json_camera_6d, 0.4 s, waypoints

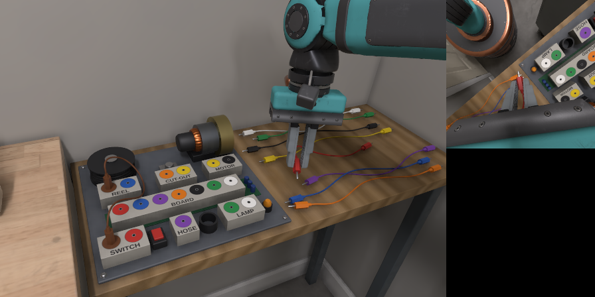R 128 19 595, -6 91 41, -100 -6 0, 13. Camera 461, 5 -82 -57
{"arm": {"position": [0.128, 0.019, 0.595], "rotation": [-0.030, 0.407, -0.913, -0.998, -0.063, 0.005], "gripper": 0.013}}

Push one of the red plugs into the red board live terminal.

{"arm": {"position": [0.062, 0.037, 0.551], "rotation": [0.476, 0.596, -0.646, -0.874, 0.241, -0.422], "gripper": 0.000}}
